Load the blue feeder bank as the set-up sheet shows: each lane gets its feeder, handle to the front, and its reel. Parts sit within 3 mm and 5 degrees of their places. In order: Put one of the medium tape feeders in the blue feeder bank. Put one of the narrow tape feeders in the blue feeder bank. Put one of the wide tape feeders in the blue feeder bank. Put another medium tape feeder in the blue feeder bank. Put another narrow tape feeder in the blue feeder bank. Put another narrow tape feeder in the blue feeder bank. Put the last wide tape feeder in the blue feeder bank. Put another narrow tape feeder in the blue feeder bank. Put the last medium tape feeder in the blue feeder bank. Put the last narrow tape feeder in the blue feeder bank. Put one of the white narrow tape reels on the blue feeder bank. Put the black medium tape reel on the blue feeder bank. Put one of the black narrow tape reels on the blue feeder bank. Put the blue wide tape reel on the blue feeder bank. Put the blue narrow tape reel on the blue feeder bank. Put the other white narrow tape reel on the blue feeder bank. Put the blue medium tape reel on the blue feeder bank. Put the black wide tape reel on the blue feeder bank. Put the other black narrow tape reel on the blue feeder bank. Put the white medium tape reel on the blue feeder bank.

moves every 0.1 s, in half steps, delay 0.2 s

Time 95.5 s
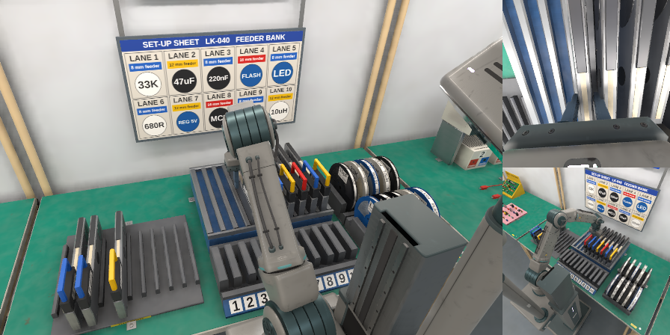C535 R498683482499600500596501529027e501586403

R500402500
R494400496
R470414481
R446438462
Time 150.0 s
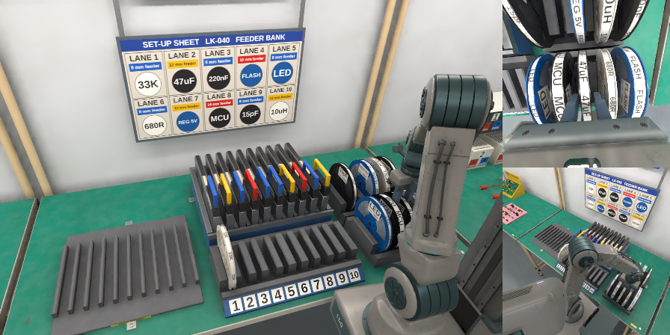C535 R621674451500600500596500529028e591561389

hold
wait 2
R500462500
R500422500
R500394500
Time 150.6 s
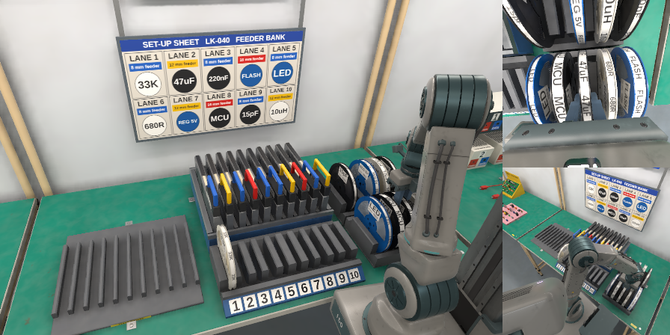C535 R621674451500600500596500529017e591560387

R500386500
R499384503
R500384500
R498384501
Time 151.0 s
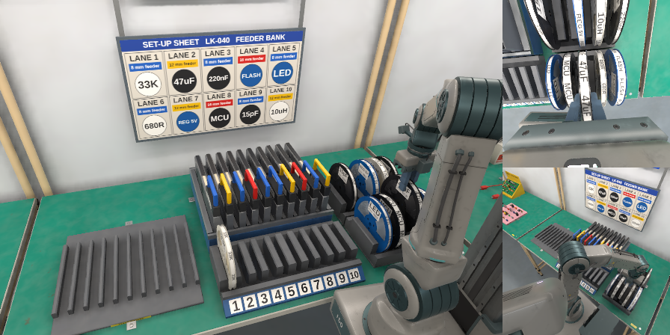C535 R621651451500600500596500529017e594557374

R499386503
R499386503
R496386501
R480390499
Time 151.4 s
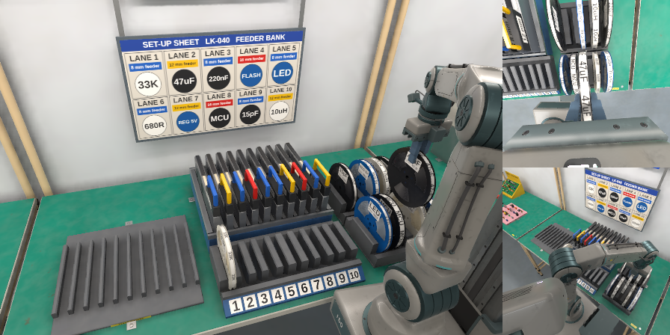C535 R621626451500600500596500529017e597557367

R460398495
R433416491
R410438488
R397460486
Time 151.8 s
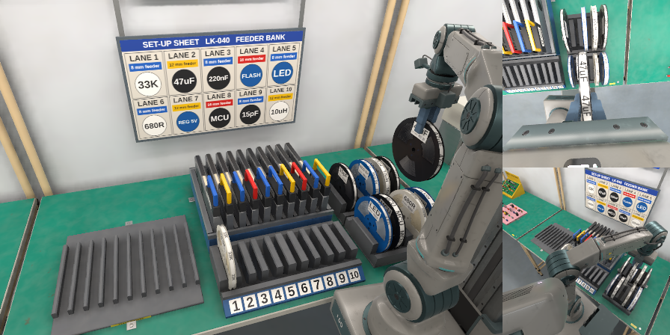C535 R615604450500600500596500529017e597557365

R390478485
R386494484
R387506482
R388516479
